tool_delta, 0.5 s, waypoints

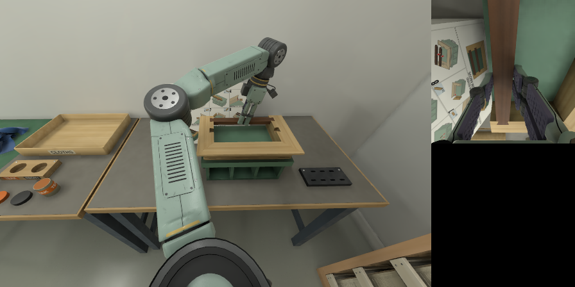R 116 354 529, -22 98 0, 2 0 -100, 29. Base. Camera 1352, 0 69 72, 100 0 0

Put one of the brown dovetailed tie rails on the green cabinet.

R500500501500500500513 B500500500
